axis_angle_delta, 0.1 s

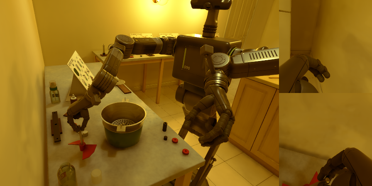R 657 -117 156, 0 0 -100, 80 -60 0, 1, tips 16 38 124, 24 53 125, 6 55 125, -10 42 58, -22 41 52. L 534 294 330, 74 -20 -64, -26 -97 0, 44, tips 15 -17 124, 24 -76 125, 6 -77 125, -10 -40 66, -22 -40 59. Base. Camera 864 442 584, -62 -66 -43, -75 67 5

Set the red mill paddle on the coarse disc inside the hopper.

right position: -0.7 0.1 4.1; rotation: 0.35 -0.82 0.45 0.1; gripper: 0.0; thumb: 0.0 0.5 -0.2; index: 0.0 -0.1 0.0; middle: 0.0 -0.3 -0.1; ring: 0.0 0.0 0.0; little: 0.0 0.0 0.1
left position: 0.0 0.0 0.0; gripper: 4.4; thumb: 0.0 0.0 0.0; index: 0.0 0.0 0.0; middle: 0.0 0.0 0.0; ring: 0.0 0.0 -0.1; little: 0.0 0.0 -0.1
base: 0.0 0.0 0.0
